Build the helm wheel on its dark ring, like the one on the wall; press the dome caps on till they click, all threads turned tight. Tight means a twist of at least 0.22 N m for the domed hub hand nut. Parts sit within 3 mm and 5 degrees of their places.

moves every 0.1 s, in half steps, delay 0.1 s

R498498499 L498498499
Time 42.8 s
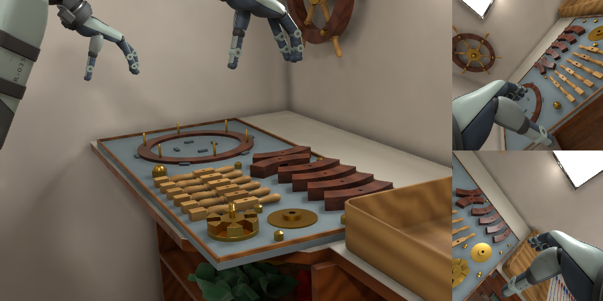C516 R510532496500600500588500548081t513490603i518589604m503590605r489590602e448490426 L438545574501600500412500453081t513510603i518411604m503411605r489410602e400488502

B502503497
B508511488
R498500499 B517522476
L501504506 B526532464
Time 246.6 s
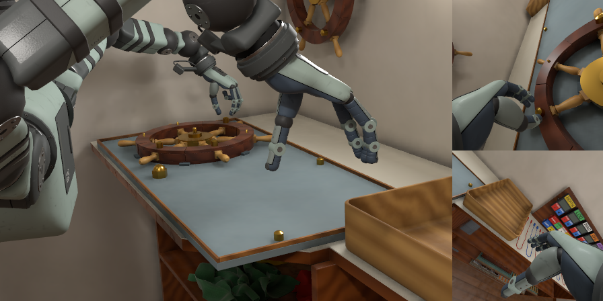C516 R521547416500600500598500521081t513490603i518589604m503590605r489590602e442521389 L492589668500600500405500530024t512479605i520443605m505442606r492466555e424526623

hold
L503494500t500496500i500504500m500504500
L506492499t500494500i500505500m500506500
L504496498i500505500
Lt500495500i500506500m500506500
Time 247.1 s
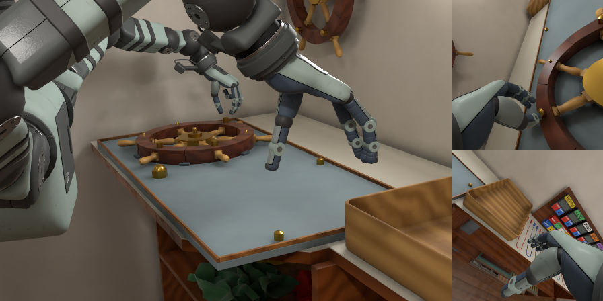C516 R521547416500600500598500521081t513490603i518589604m503590605r489590602e442521389 L493588668500600500405500530015t512474605i520447605m505447606r492466555e424527623

L498502499t500495500i500506500m500506500
L498502499t500495500i500506500m500506500
L498506499t500495500i500506500m500506500
L497508497t500495500i500506500m500506500
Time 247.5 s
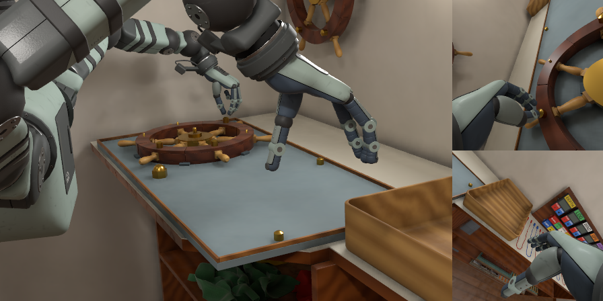C516 R521547416500600500598500521081t513490603i518589604m503590605r489590602e442521389 L493589668500600500405500530003t512469605i520453606m505454606r492466555e425527623

L497514497t500495500
L498518499t500498499i499503499m500502499
L498522499t501492497i498505498m500504497r500500499
L497528500r500500498
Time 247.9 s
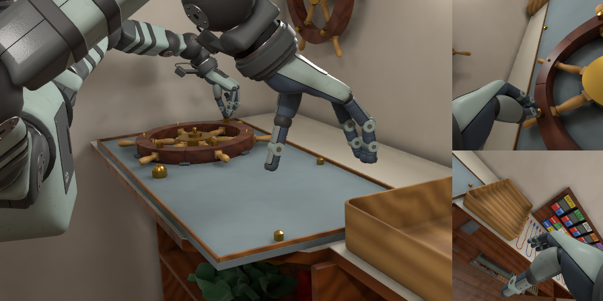C516 R520547415500600500598500521081t513490603i518589604m503590605r489590602e442521389 L493590668501600501405500530000t512467604i520458605m505458605r492466555e425528623

L499532502r500500497
L499534502m499503499
L499534502r500500498
hold
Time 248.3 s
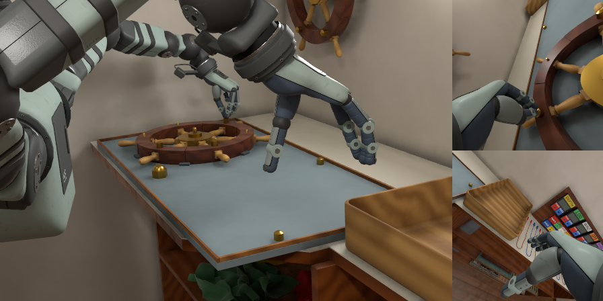C516 R520548415500600501598500521081t513490603i518589604m503590605r489590602e442521389 L492590667501600502405500530000t511466604i519459605m505459605r492466552e425528623

hold
L503520497t502494498i500500499m500501499
L509510486496504502500t501502500i501493501m500493500r500500501
L529504459497512500500t502510500i502484502m500485501r500500503
L547502428497520500500t503511500i501484501m500483501r500500504
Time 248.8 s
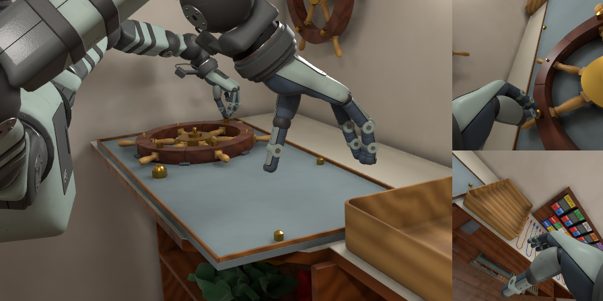C516 R520547416500600500598500521081t513490603i518589604m503590605r489590602e442521389 L494590666500600501405499532003t508472605i520457605m505456604r492466552e426527622

L562502401497524500500t507504499i500488500
L567500392500526500500t503503499
L565498390501528498500t501501500
L564500392500528497500
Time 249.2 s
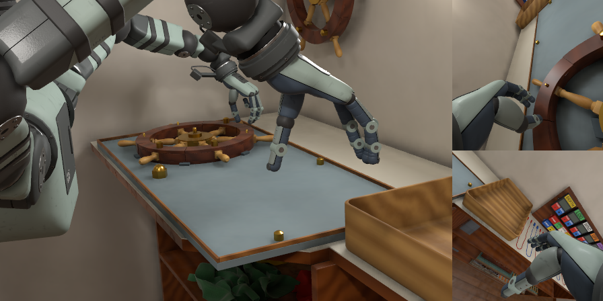C516 R521548416500600500598500520081t513490603i518589604m503590605r489590602e442521389 L507591646499600500412499548026t513480604i520442605m505442605r492466556e434522617

L566502393498528499500i500499500
L567504392500528500500
L567504392500528500500
L567502392498526499500
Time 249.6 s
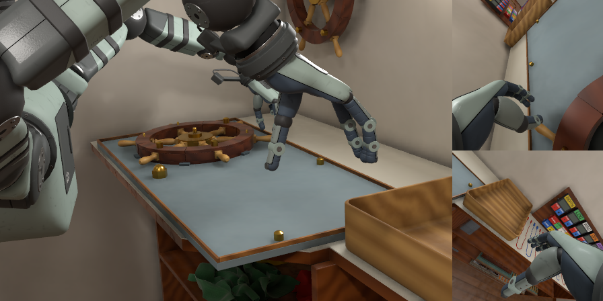C516 R521547416500600500598500521081t513490603i518589604m503590605r489590602e442521389 L522592624500600501424499565027t513480605i520441605m505441605r492466556e446521610

L566502393498526499500
L564502395500528500500
L560506404500526500500
L552510416498522499500
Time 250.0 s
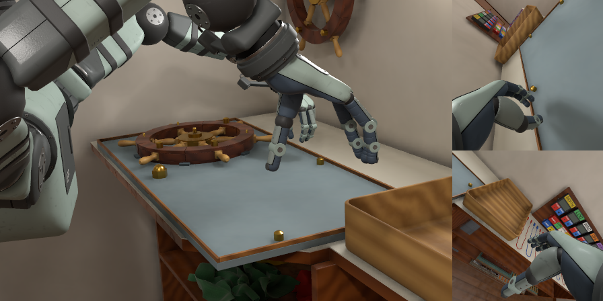C516 R521547416500600500598500521081t513490603i518589604m503590605r489590602e441521389 L536592602499600501438499579027t513480605i520441605m505441605r492466556e458526601

L533516444498514499500
L516522472
L504516493
hold
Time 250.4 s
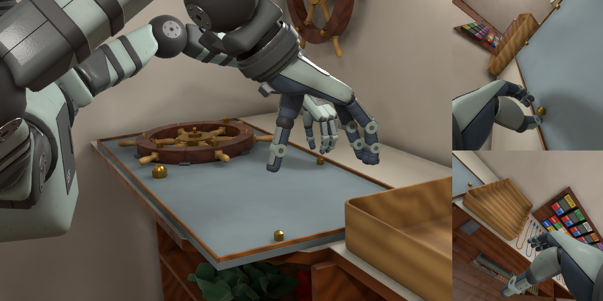C516 R521548416500600500598500521081t513490603i518589604m503590605r489590602e441521389 L543596591500600500445500584027t513480605i520441605m505441605r492466556e464531598

hold
L497498500500502500500
hold
hold
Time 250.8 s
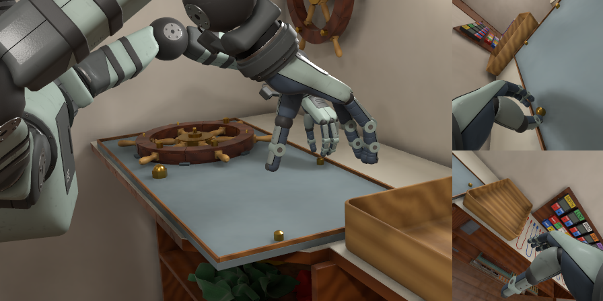C516 R521548416500600500598500521081t513490603i518589604m503590605r489590602e441521389 L543596591500600500446500584027t513480605i520441605m505441605r492466556e464532598

hold
hold
L496498502
hold
hold
L496500502
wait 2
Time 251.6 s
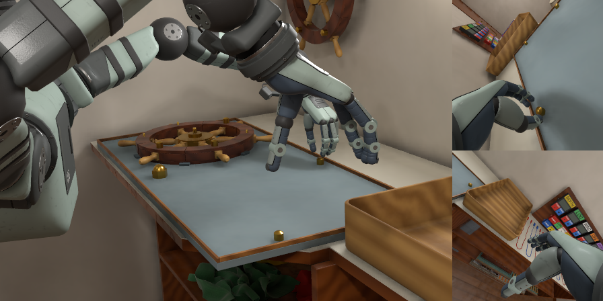C516 R521548416500600500598500521081t513490603i518589604m503590605r489590602e441521389 L543596592500600500446500584027t513480605i520441605m505441605r492466556e464532598

L497504500501498498500
L497510500
L497516500
L497520500
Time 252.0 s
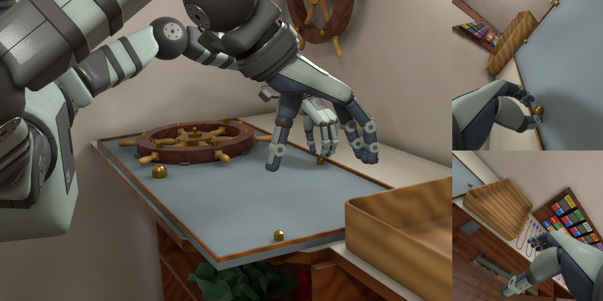C516 R521547416500600500598500521081t513490603i518589604m503590605r489590602e441521389 L543598592500600501445500584027t513480605i520441605m505441605r492466556e464532598

L499518502
L497514500498500499500
hold
hold
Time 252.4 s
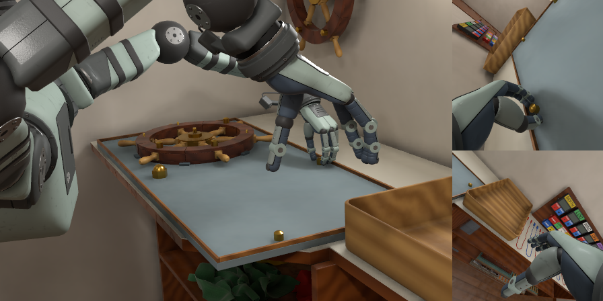C516 R521548416500600500598500521081t513490603i518589604m503590605r489590602e441521389 L543602592501600500445500584027t513480605i520441605m505441605r492466556e464534598

L497498500
hold
Lt500498500i500502500m500502500
Lt500495500i500505500m500505500
Lt500495500i500505500m500505500
Lt500495500i500506500m500505500
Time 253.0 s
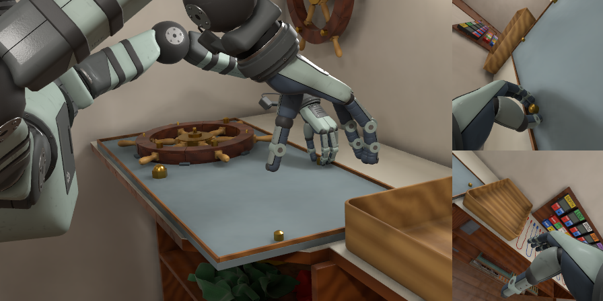C516 R521548416500600500598500521081t513490603i518589604m503590605r489590602e441521389 L543602592501600500445500584019t513477605i520445605m505445605r492466556e464534598

Lt500496500i500506500m500505500
Lt500496500i500506500m500505500
Lt499495500i500506500m500505500
Lt499500500i500503500m500506500
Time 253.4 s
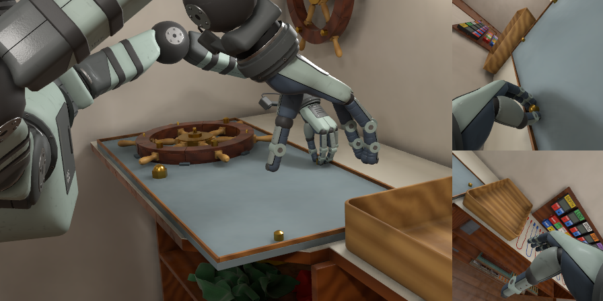C516 R521548416500600500598500521081t513490603i518589604m503590605r489590602e441521389 L543602592501600500445500584011t513474605i520451606m505450606r492466556e464534598

Lt500496499i499502499m500502499r500500499
Lt501491497i499503498m500503498r500500498
L497498500t502487496i499504498m500503497
L495486503r500500497
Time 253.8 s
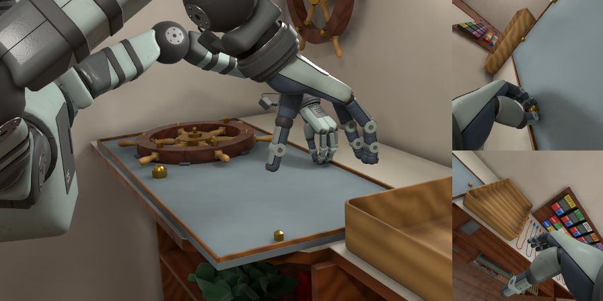C516 R521548416500600500598500521081t513490603i518589604m503590605r489590602e441521389 L543602592501600500445500584009t513472604i520451605m505451605r492466554e464534598

L489472509i499506499m500505498
L472462531t501490497i499506498r500500498
L453460557r500500498
L433466580498500499500
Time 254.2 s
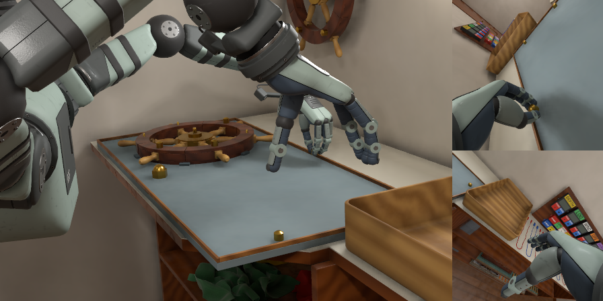C516 R521548415500600500598500521081t513490603i518589604m503590605r489590602e441521389 L538595598501600500445500584008t513472604i521452605m505451605r492466552e460529601

L423474592r500500498
L421480595498500499500
L421480595497502500500r500500498
L421480595497502500500
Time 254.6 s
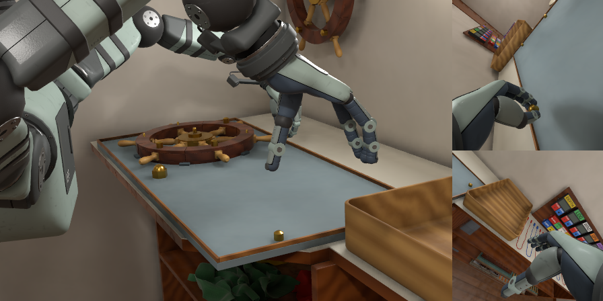C516 R521547416500600500598500521081t513490603i518589604m503590605r489590602e441521389 L522590617502600498445502584008t513472604i521452605m505451605r492466550e447525611

L421480595498500499500
L425482586498500499500r500499498
L436488574e460514529
L456504549
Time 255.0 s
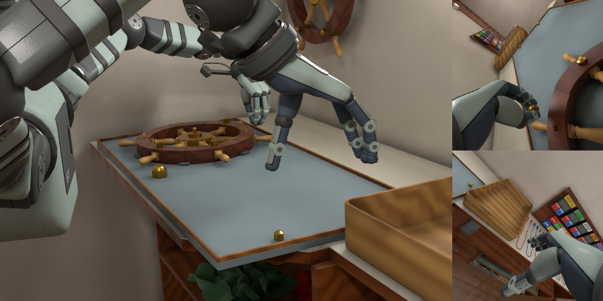C516 R521547416500600500598500521081t513490603i518589604m503590605r489590602e441521389 L507587636503600497446504584008t513472604i521452605m505451605r492465547e437528618

L478514523
L491514508500500500500m500506498r499499500
hold
hold
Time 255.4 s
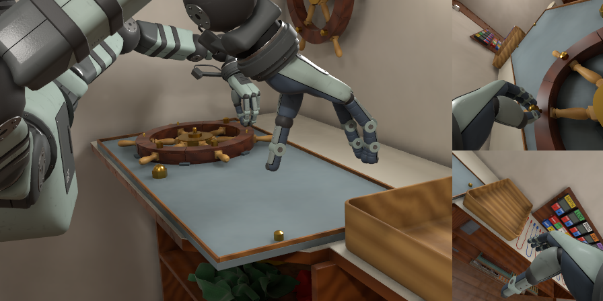C516 R521548416500600500598500521081t513490603i518589604m503590605r489590602e442521389 L504590639503600497446504584008t513472604i521452605m506451606r491464547e435530620

hold
hold
hold
L500498497
hold
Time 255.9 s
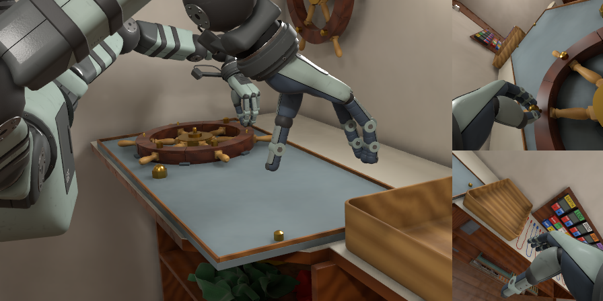C516 R521547416500600500598500521081t513490603i518589604m503590605r489590602e442521389 L504590639503600497446504584008t513472604i521452605m506451606r491464547e436529620

L498498496
hold
hold
hold
L500502500
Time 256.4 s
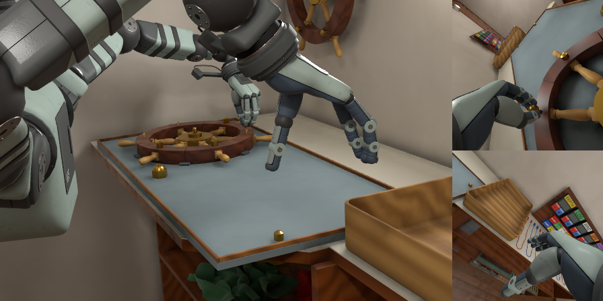C516 R521547416500600500598500521081t513490603i518589604m503590605r489590602e442521389 L504590638503600497446504584008t513472604i521452605m506451606r491464547e436529620

L500506500
L498510499499500502500
L498508499
L497508500
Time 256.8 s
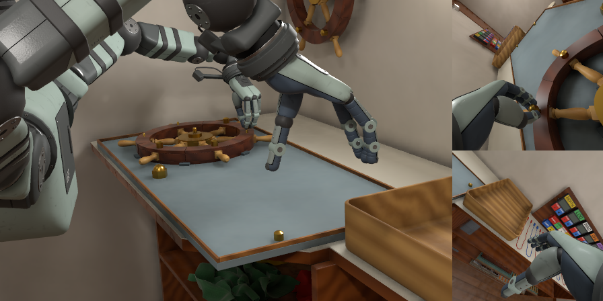C516 R521547416500600500598500521081t513490603i518589604m503590605r489590602e442521389 L505592639502600496446504584008t513472604i521452605m506451606r491464547e436531620

L497506497
L497506497
L498506499
hold
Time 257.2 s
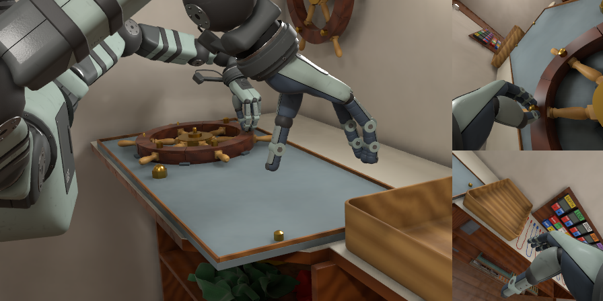C516 R521547416500600500598500521081t513490603i518589604m503590605r489590602e442521389 L504593639502600496446504584008t513472604i521452605m506451606r491464547e437531620

Lt502490497m499506497
hold
hold
L497500497t500495499i499502500m500503499
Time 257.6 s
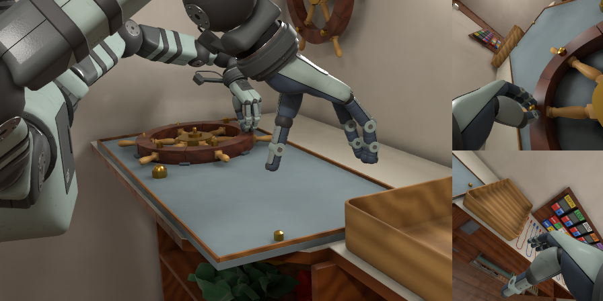C516 R521547416500600500598500521081t513490603i518589604m503590605r489590602e442521389 L504593639502600496446504584008t514472604i521452605m505452605r491464547e437532620

Lt499500500i500501500m501500500
Li500499500m501499501
Lt499501499m500499500
L497498500t500501500i500499500m500498500
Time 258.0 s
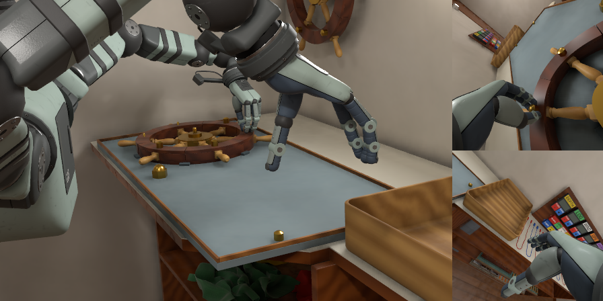C516 R521547416500600500598500521081t513490603i518589604m503590605r489590602e442521389 L504593638502600496446504584011t514474605i521451606m506450606r491464547e437531620

L498494499i500498500
L498484499503500500500t500505500i500494500m500494500
L497476497506500502500t500506500i500492500m500492500r500501504
L497474497506500502500t499505500i499494500m500494500
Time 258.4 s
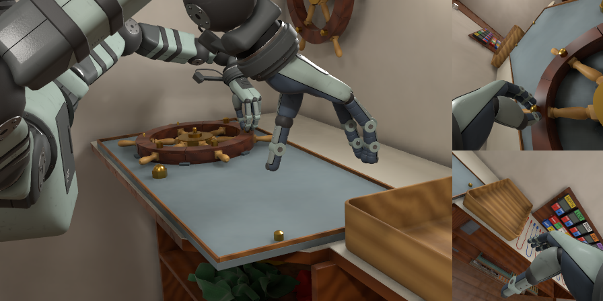C516 R521547416500600500598500521081t513490603i518589604m503590605r489590602e442521389 L504591639501600498446502584019t513477605i521446606m506445606r491464548e437529619

L498478496504500501500t499501500r500501504
L497486497r501501504
Lr501501504
hold
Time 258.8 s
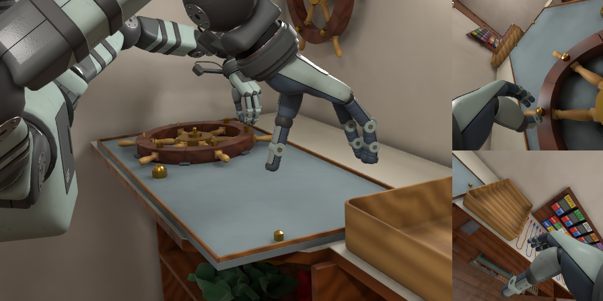C516 R521547416500600500598500521081t513490603i518589604m503590605r489590602e442521389 L504588638501600500446501584024t513479605i520443606m506442606r492466553e436527618

Lr500500502
hold
hold
L502498494502500501500t500496500i500504500m500505500
L505496491t500495500i500506500m500506500
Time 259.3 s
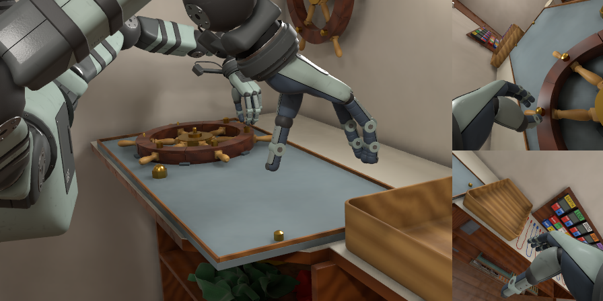C516 R521547416500600500598500521081t513490603i518589604m503590605r489590602e442521389 L505588638500600500446500584022t513478605i520443606m506443606r492466555e437527618

Lt500495500i500506500m500506500
L500500497t500495500i500506500m500506500
L498502499t500495500i500506500m500506500
L498504499t500495500i500506500m500506500
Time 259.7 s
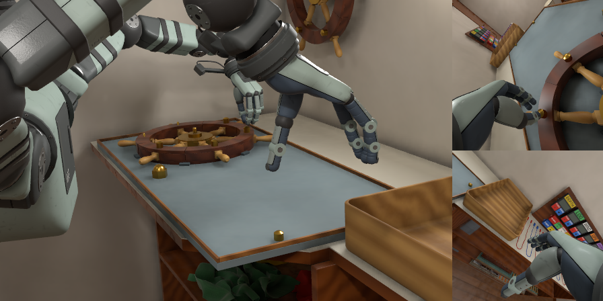C516 R521547416500600500598500521081t513490603i518589604m503590605r489590602e442521389 L505588637500600500446500584009t513472605i520451606m506451606r492466555e437527618

L498506499t500495500i500507500m500507500
L497508497t500495500i500506499m500506499
L496512499t500495500
L497518500t500498499
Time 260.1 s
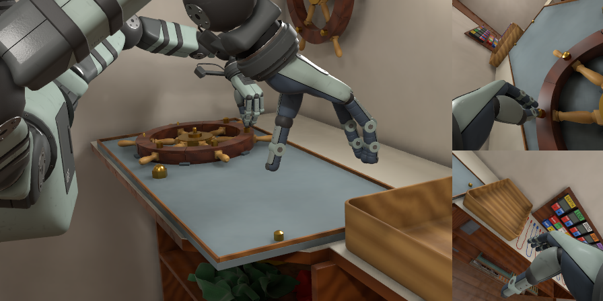C516 R521547416500600500598500521081t513490603i518589604m503590605r489590602e442521389 L505590637500600501446500584000t513467605i520458605m506458605r492466555e437527618

L497524500t500494498i499503499m499503498r500500499
L498530499499500502500t501493497i499504499m499504498r500500498
L500532500
L500534500r500500498
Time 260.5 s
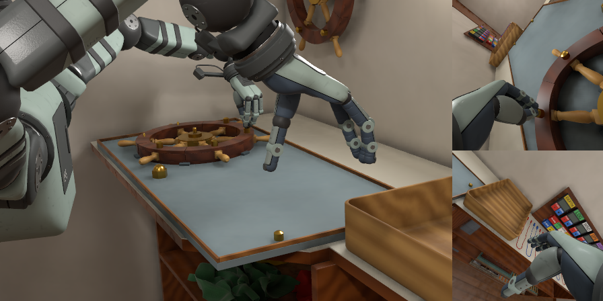C516 R520547415500600500598499521081t513490603i518589604m503590605r489590602e442521389 L505590637501600502446499584000t512467604i520460605m505459604r492466554e438528618

L500536500r500500498
hold
hold
L501524496t501495499i499500500m500500499
L504512485496498502500t501502500i501493501m500493501r500500501
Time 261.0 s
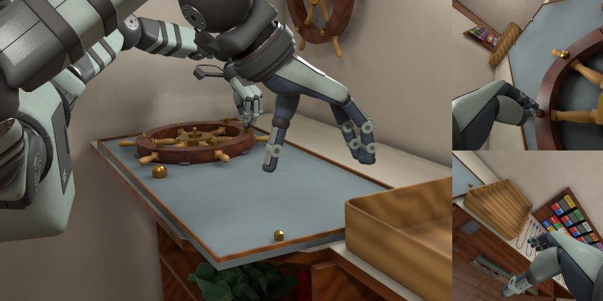C516 R520547415500600500598499521081t513490603i518589604m503590605r489590602e442521389 L505590637501600502446499584000t512467604i520460605m505460604r492466552e438528618

L516506459496494502500t501509500i501484501m500485501r500500503
L528502429497488500500t501510499i501483501m500482501r500500504
L538504401497486500500i500486500
L544504385497484500500t504493498
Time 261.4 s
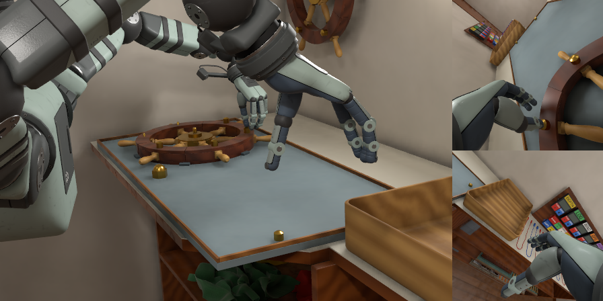C516 R521547416500600500598500521081t513490603i518589604m503590605r489590602e442521389 L510590628500600501441499580026t511484605i520446606m505445605r492466555e439520613

L544498385498482499500t501498499m500498500
L541498388500482497500t500499500
L540500390501482498500t500500501
L544500388500482500500
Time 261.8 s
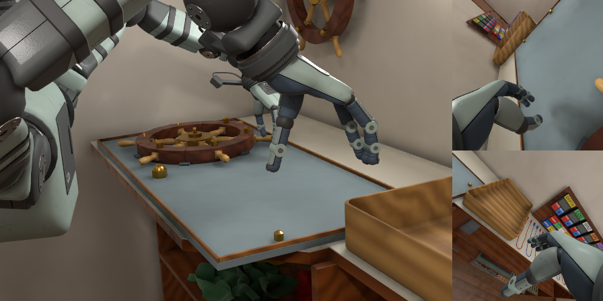C516 R521547415500600500598500521081t513490603i518589604m503590605r489590602e441521389 L519591604500600500431500572027t513480604i520441606m505441605r492466556e444511603

L544502388498482499500
L544502388498482499500
L543502390500482500500
L543500390500482500500
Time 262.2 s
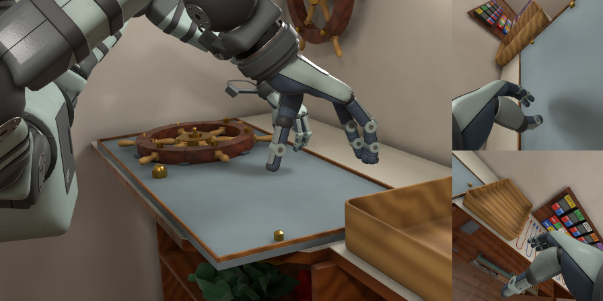C516 R521548416500600500598500521081t513490603i518589604m503590605r489590602e442521389 L529591581500600500422500562027t513480605i520441606m505441605r492466556e451507591

L543502390500482500500e537500443
L543502392498482499500
L544502391500482497500
L543500392501484498500
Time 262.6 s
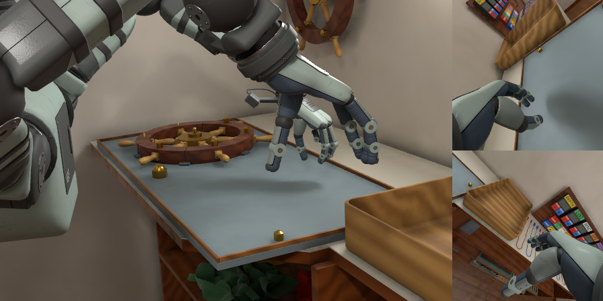C516 R521548415500600500598500521081t513490603i518589604m503590605r489590602e441521389 L539592557500600500414500552027t513480605i520441606m505441605r492466556e459507578

L543500390500484500500
L541500391498482499500
L541502391498482499500
L542502394500482500500
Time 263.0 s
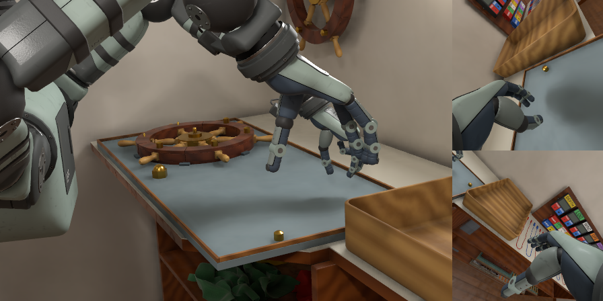C516 R521548415500600500598500521081t513490603i518589604m503590605r489590602e441521389 L549592534500600500409500540027t513480605i520441606m505441605r492466556e466511561

L538504404500484500500
L532508418500486497500
L519516446500492497500
L508520475
